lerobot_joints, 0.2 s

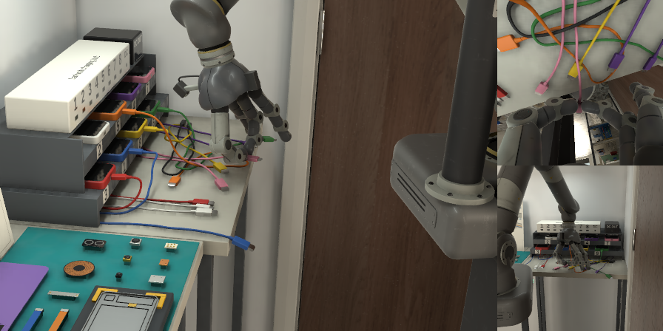R joints -61 31 -3 104 -24 73 78, 321 378 888, -8 -29 -95, 79 -60 12, 4, tips 0 -16 158, 30 96 176, 0 12 160, -30 97 175. Torso joints 708. Base. Camera -944 607 1415, 90 -17 -39, -17 -99 4
{"j1.pos": -60.8, "j2.pos": 31.4, "j3.pos": -3.2, "j4.pos": 104.0, "j5.pos": -23.9, "j6.pos": 72.7, "j7.pos": 78.1, "grip.pos": 3, "thumb_x.pos": 0.0, "thumb_y.pos": -15.7, "thumb_z.pos": 158.3, "index_x.pos": 30.3, "index_y.pos": 95.6, "index_z.pos": 176.0, "middle_x.pos": 0.0, "middle_y.pos": 11.9, "middle_z.pos": 160.1, "ring_x.pos": -30.3, "ring_y.pos": 97.3, "ring_z.pos": 175.4, "t1.pos": 708.2, "forward.pos": 0.0, "left.pos": 0.0, "turn_left.pos": 0.0}

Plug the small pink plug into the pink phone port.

{"j1.pos": -60.3, "j2.pos": 29.8, "j3.pos": -3.5, "j4.pos": 105.5, "j5.pos": -31.0, "j6.pos": 75.2, "j7.pos": 68.9, "grip.pos": 0, "thumb_x.pos": 0.0, "thumb_y.pos": -4.2, "thumb_z.pos": 150.8, "index_x.pos": 30.3, "index_y.pos": 95.2, "index_z.pos": 176.2, "middle_x.pos": 0.0, "middle_y.pos": -6.6, "middle_z.pos": 148.6, "ring_x.pos": -30.3, "ring_y.pos": 95.6, "ring_z.pos": 176.3, "t1.pos": 708.3, "forward.pos": 0.1, "left.pos": 0.0, "turn_left.pos": 0.0}
